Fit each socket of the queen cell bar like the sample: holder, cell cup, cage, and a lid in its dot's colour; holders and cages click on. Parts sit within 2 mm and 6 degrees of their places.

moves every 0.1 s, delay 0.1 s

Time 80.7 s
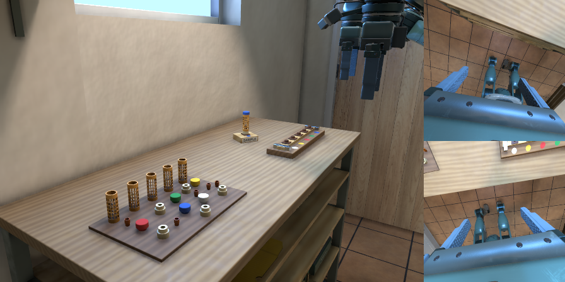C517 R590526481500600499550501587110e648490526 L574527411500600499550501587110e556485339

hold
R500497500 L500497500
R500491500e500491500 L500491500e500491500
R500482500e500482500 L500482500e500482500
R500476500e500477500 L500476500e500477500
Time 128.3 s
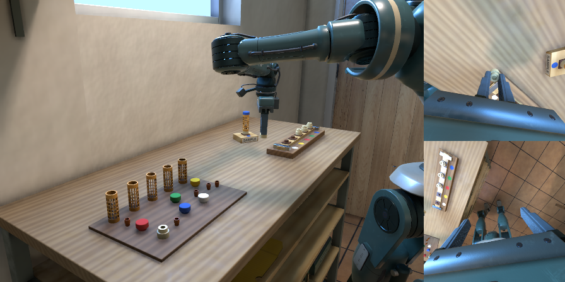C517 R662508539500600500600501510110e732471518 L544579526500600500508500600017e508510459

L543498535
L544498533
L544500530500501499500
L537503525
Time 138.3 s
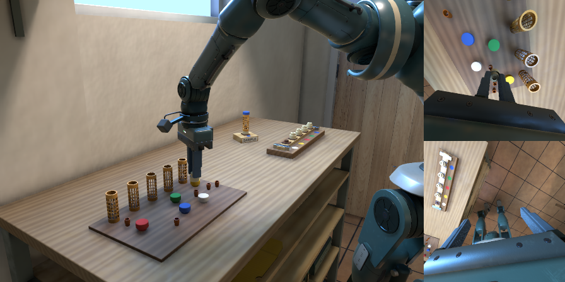C517 R662508539500600500600501510110e732472518 L488584447500600500457500590018e523479401

L525496549500507500500e487507517
L527497549500508499500
L528497548500508499500
L530497547500507500500
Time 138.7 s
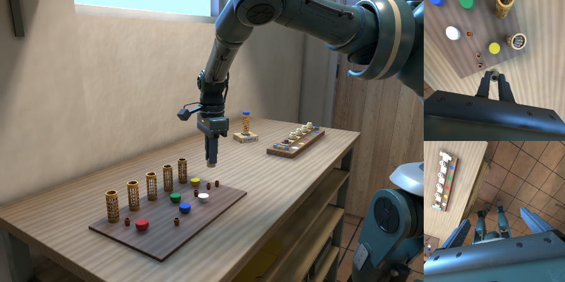C517 R662508539499600500600501510110e732472518 L499583468500600500467500594018e517482409

L531497546500507500500
L532497546501507500500
L534497545501507500500
L535497543500508500500
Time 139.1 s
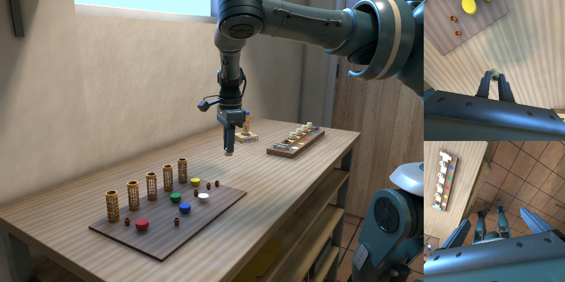C517 R662508539499600500600501510110e732472518 L510582485500600500476500597018e511488420

L536497541500508500500
L538497541500507500500
L539497540500507499500
L540497539500507499500
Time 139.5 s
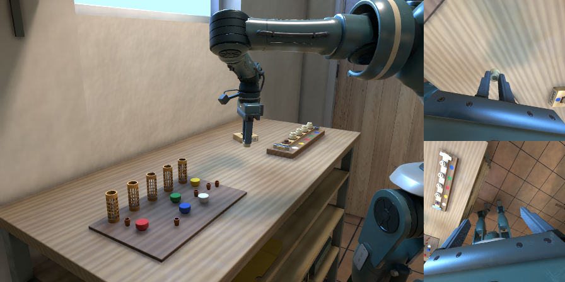C517 R662508539499600500600501510110e732472518 L526580503500600500487500599018e506498435

L541497537500507500500
L543497536501508500500e506522549
L544497535501508500500
L544498534500507500500
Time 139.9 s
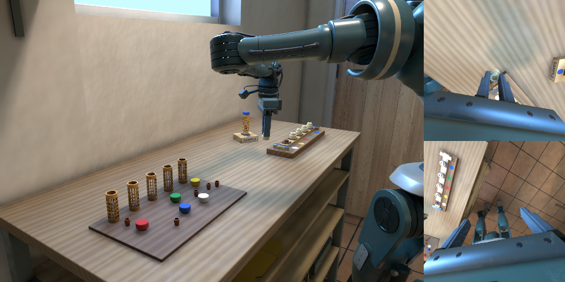C517 R662508539500600500600500510110e732472518 L543579519500600500497500600018e507509454

L543500532500507500500
L536503526500506500500
L527506519500504500500
L516509511500502500500
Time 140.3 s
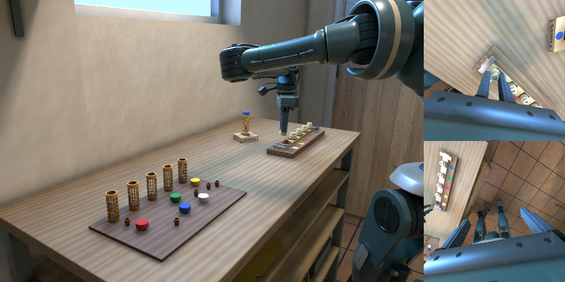C517 R662508539499600500600501510110e732472518 L562579532500600500508500600018e513516473

L507509505
L502507501
L501505500
hold
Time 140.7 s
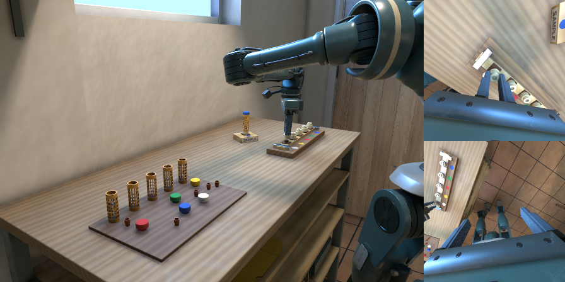C517 R662508539499600500600501510110e732472518 L565582535499600500509500600018e516519478

hold
hold
L499502500
L499504500
L499506500
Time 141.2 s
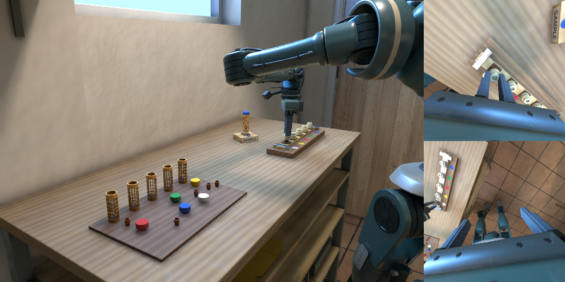C517 R662508539499600500600501510110e732472518 L566583535500600500509500600018e516519478

L500506500
L500507500
L500510500
L500514500
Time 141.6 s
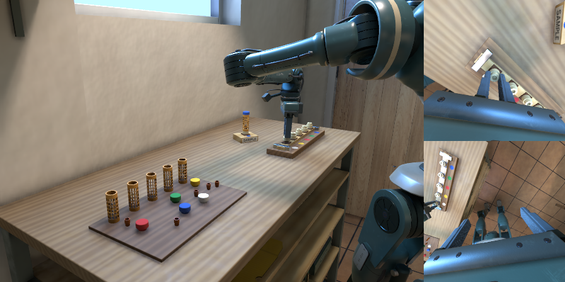C517 R662508539499600500600501510110e732472518 L565585534500600500509500600018e516520478

L500516500
L500515500
hold
hold
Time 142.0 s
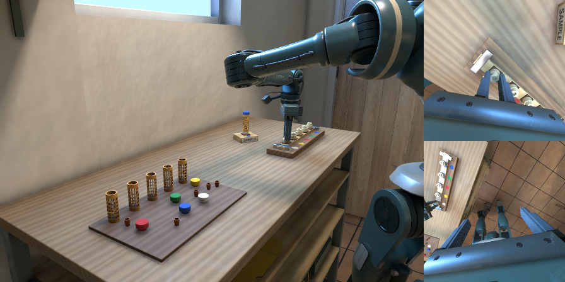C517 R662508539499600500600501510110e732472518 L565587534499600500509500600018e517521478

L500505500
L500500500
L500499500
hold
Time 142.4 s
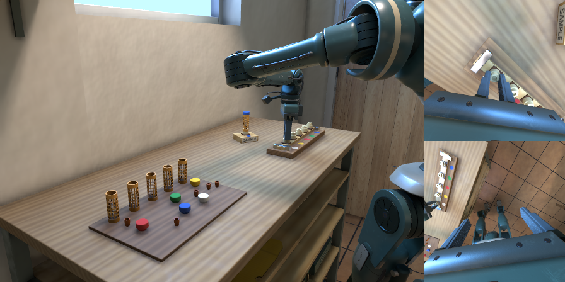C517 R662508539499600500600501510110e732472518 L565587534500600500509500600018e517521478

hold
hold
L500499500500501500512
hold
L500499499500500500500
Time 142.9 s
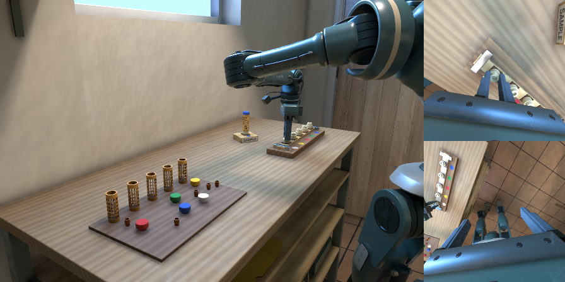C517 R662508539499600500600501510110e732472518 L565587534500600500509500600018e517520478

hold
L500499500
L500491500
L497483498500498499500
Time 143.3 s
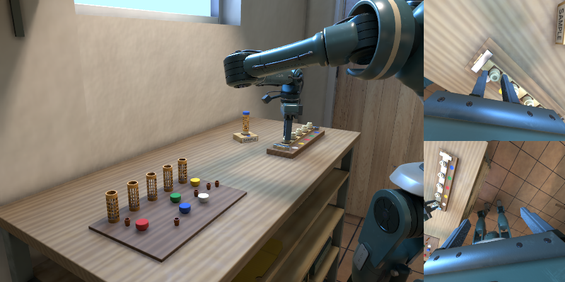C517 R662508539499600500600501510110e732472518 L565586534500600500510500600030e516520477

L487479491501495499500
L476481482501492499497
L465488474501490499500
L459495469501488498500
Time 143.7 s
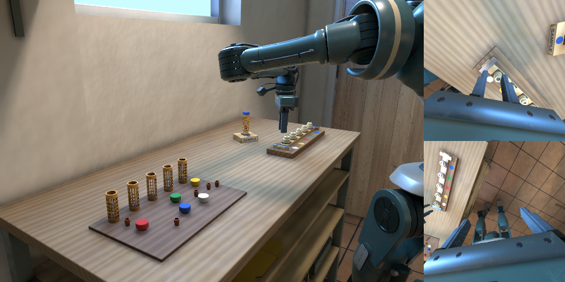C517 R662508539499600500600501510110e732472518 L558578529501600501501499600027e512516471

L457499467501488498500
L458500466501488498500
L458500465501488498500
L458500464501488498500
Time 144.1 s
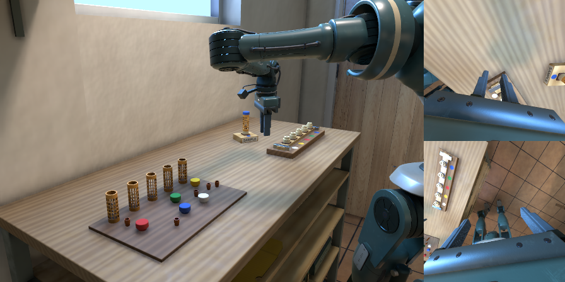C517 R662508539499600500600501510110e732472518 L542577517503600503486497599027e506507450

L459501463501488498497
L459500463501488498500
L460500463501488498500e510476459
L461500462501488498500e512480462
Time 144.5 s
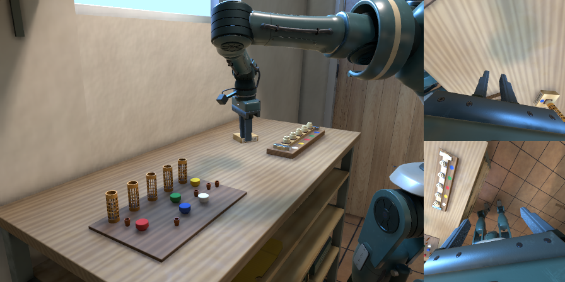C517 R662508539499600500600501510110e732472518 L523577500506600506466496594024e507494430

L461500462502487498500
L461500461502487499500
L462501460501488499500
L463500459501488498500
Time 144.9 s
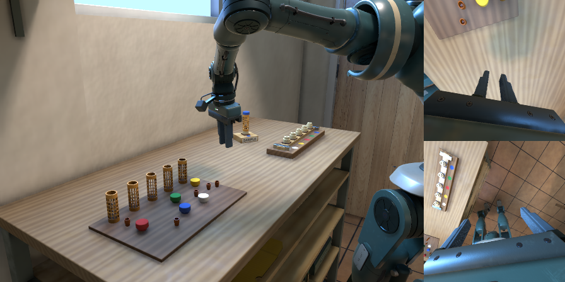C517 R662508539499600500600501510110e732472518 L506577484507599510449495586024e513486415

L464500459501488498500
L465500458501488498500e512496480
L466500457501488498500e511501481
L466501457501488498500e510503483
